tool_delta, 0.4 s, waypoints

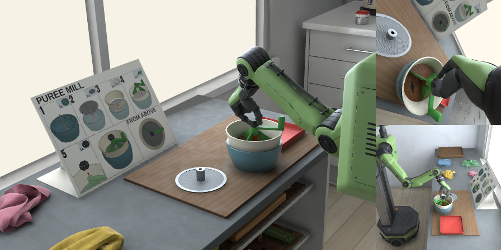R 158 616 1438, 46 87 16, -68 23 69, 14, tips 16 26 124, 16 66 125, 6 44 68, -10 40 60. Base. Camera 764, -2 40 92, 100 5 0

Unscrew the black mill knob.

R501500500483468471486t500520494i503482494m500500497r500501497 B500500500
